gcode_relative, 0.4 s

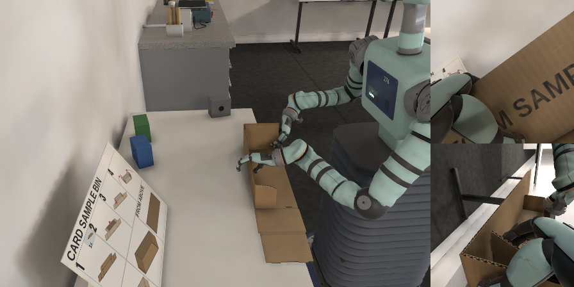R 375 -233 763, 70 -2 -71, 6 100 2, 50, tips 13 8 104, 18 70 105, 3 71 105. L 518 -24 776, 52 -20 -83, -85 -6 -52, 42, tips 13 -12 105, 18 -67 105, 3 -67 105. Base. Camera 695 955 1511, -6 -84 -53, -100 7 -1

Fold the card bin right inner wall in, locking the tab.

T1 G91 G1 X0.5 Y-0.6 Z-0.8 A-0.4 B-0.3 C0.0 S43.4
T1 M100 (thumb) 0.0 6.0 0.0
T1 M100 (index) -0.2 4.0 -0.1
T1 M100 (middle) 0.0 -5.0 0.1
T2 G91 G1 X0.0 Y0.0 Z0.0 A0.0 B0.0 C0.0 S27.3
T2 M100 (thumb) -0.1 0.7 -1.0
T2 M100 (index) 0.1 0.4 1.0
T2 M100 (middle) 1.0 0.7 -0.1
